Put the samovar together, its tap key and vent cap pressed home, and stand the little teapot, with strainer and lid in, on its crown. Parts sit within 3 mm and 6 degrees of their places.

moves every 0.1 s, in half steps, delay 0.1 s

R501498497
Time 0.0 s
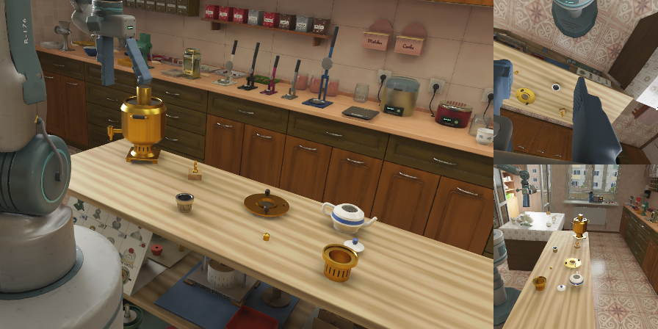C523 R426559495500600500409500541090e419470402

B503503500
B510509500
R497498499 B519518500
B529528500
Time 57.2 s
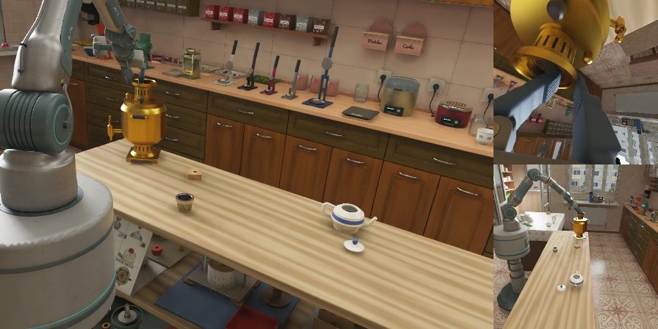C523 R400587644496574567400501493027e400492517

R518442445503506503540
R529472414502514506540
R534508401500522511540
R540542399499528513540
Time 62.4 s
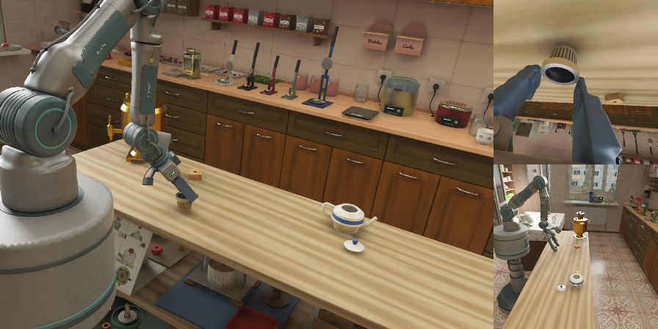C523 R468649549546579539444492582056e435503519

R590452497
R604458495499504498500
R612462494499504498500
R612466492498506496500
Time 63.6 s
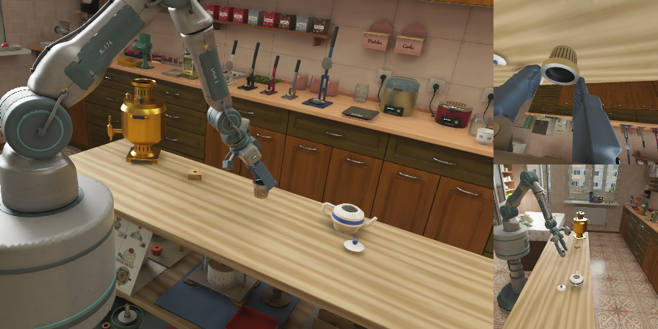C523 R535633544551580531454495589056e458501495

R614488491500508500500
R614490491502508499500
R614492493502506499500
R614494491502504499500
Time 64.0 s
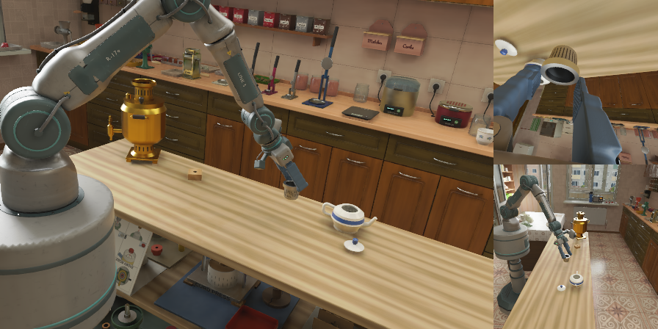C523 R556632542552581528458495591056e468509493

R614496493502504499500
R615498495
R613502496504502498500
R608502498
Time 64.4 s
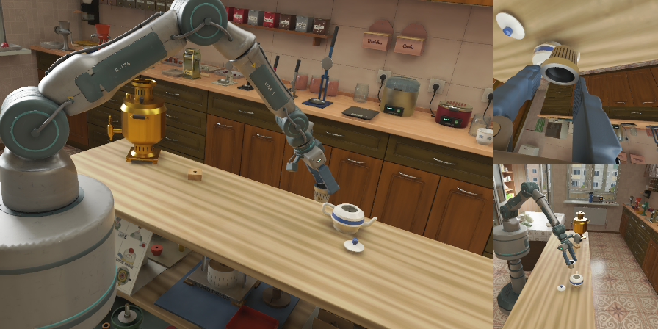C523 R582633541552581528460494592056e478522491

R588502498504500498500
R563500500
R532498499503500497500
hold
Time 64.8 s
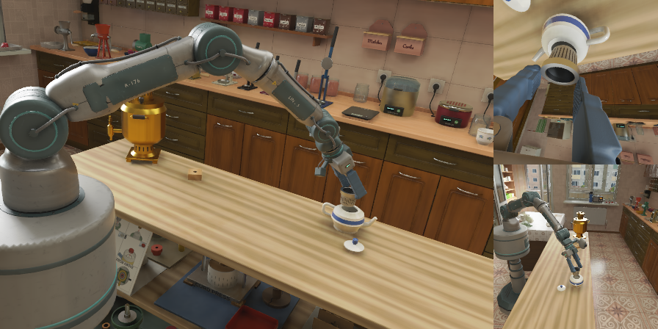C523 R596634541552580529460492591056e485534490

hold
hold
hold
hold
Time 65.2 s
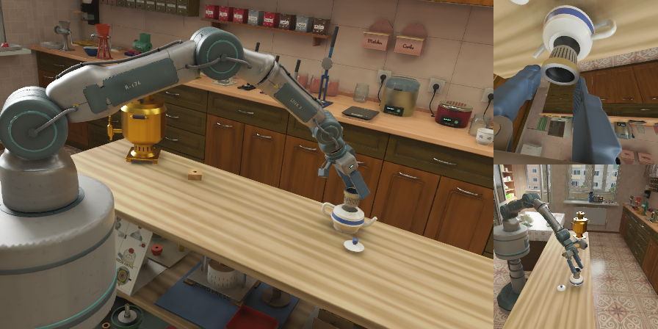C523 R597634541553579530460492591056e485534490

hold
R496496500
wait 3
R497506499
R497516497
R497526497
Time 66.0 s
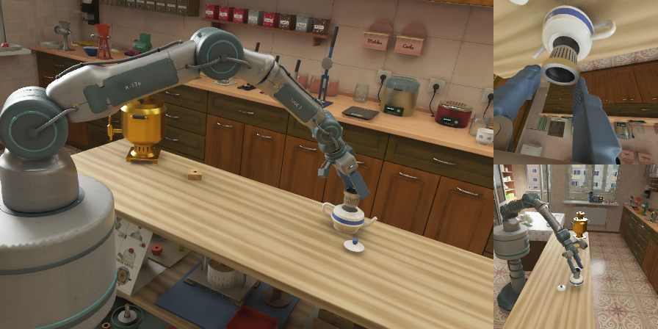C523 R596635541553580530460492591056e485535491

R497526499
R497532499
R496538500
R496534500
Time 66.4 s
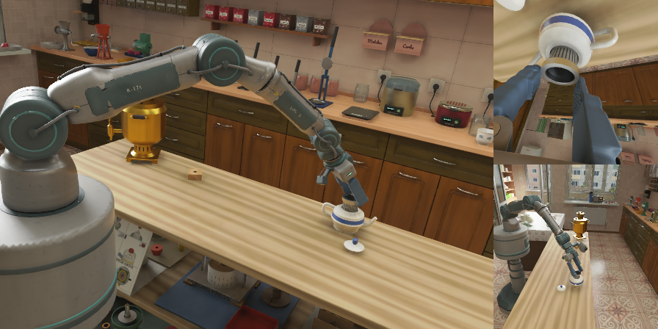C523 R596641541553580530460492591056e487539491

R496524500
R498508501
hold
hold
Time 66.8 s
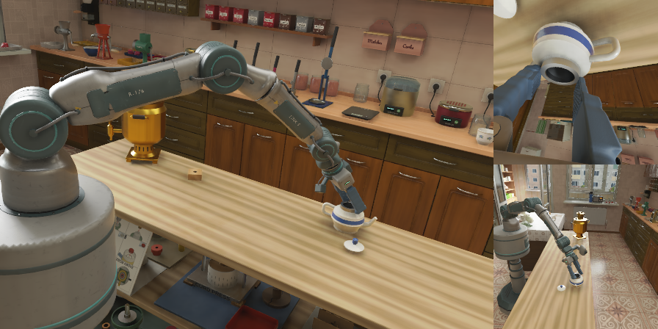C523 R596646541553579530460492591056e487542492

hold
R497496497500500500514
hold
hold
hold
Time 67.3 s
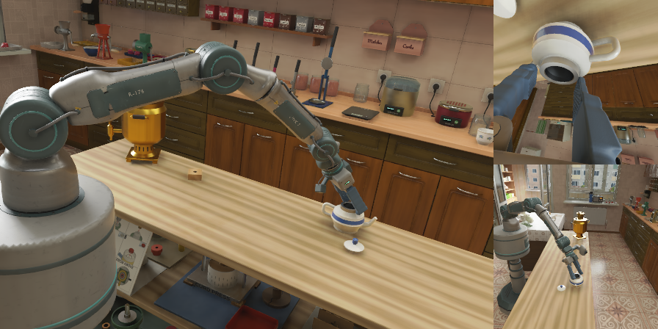C523 R596646541553580530460492591070e487542492

R496494500
R494490502
R494478502
R496464500
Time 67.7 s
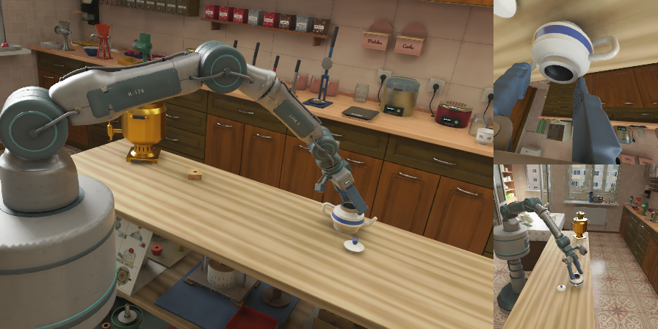C523 R596644542553580530460492592070e487541492

R499454481501506497500
R502456447500514496500
R502470412502522495460
R502492391504526494500
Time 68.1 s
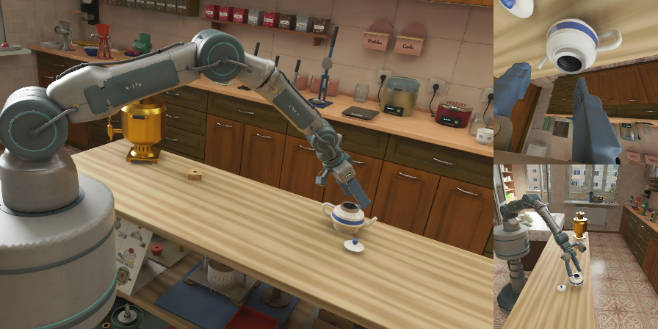C523 R596637533557578526468492594070e485532488

R500510398506526493500
R499520426506520493500
R498522449505514496500
R498522453505512496500
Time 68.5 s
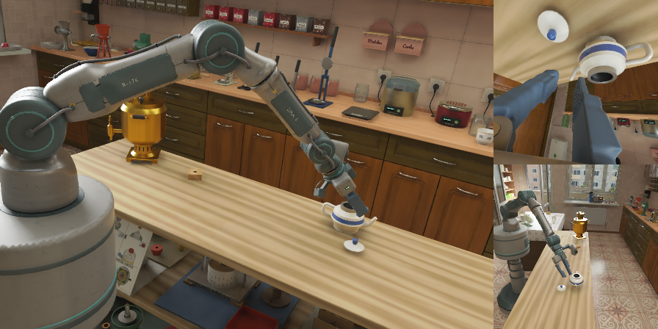C523 R597641518563575520481489598030e486530483

R497522451507512497500
R496526454509510496500
R496530458512510497500
R497522471510506498500
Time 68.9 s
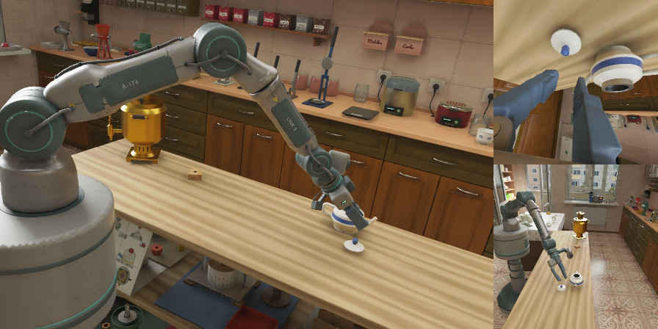C523 R596647509567572520489484598030e488531479

R497508488
R497496499
hold
hold
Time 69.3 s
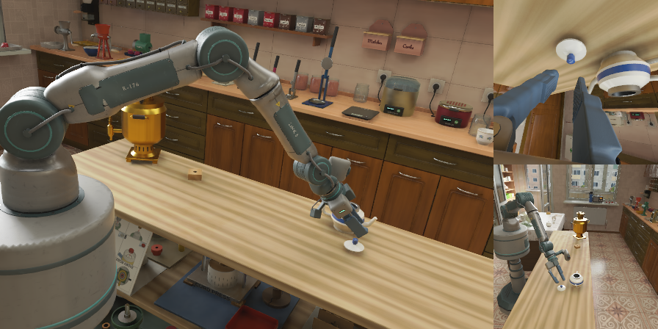C523 R596648507567571520489482598030e488532478

hold
R502516499
R506534500
R508546499
R508538499
